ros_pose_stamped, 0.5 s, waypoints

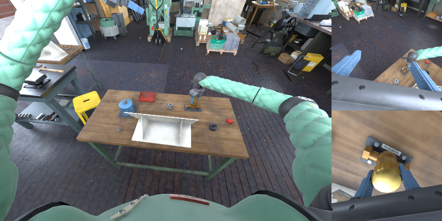R 836 -274 943, 0 0 -100, 50 -87 0, 53. L 820 101 1545, 57 -67 -48, -82 -53 -22, 110. Head -3 49. Camera 145 -3 1636, 65 -3 -76, -5 -100 0
right_pose: {position: {x: 0.8358, y: -0.2739, z: 0.9425}, orientation: {x: 0.967, y: 0.257, z: -0.001, w: 0.000}}
right_gripper: {position: 0.0528}
left_pose: {position: {x: 0.8202, y: 0.1007, z: 1.5454}, orientation: {x: 0.726, y: -0.459, z: 0.488, w: 0.155}}
left_gripper: {position: 0.1100}
head: {pan: -0.046, tilt: 0.850}

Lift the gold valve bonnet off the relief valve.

right_pose: {position: {x: 0.8361, y: -0.2748, z: 0.9425}, orientation: {x: 0.987, y: 0.162, z: -0.001, w: 0.000}}
right_gripper: {position: 0.0658}
left_pose: {position: {x: 0.8200, y: 0.1000, z: 1.5455}, orientation: {x: 0.726, y: -0.459, z: 0.488, w: 0.155}}
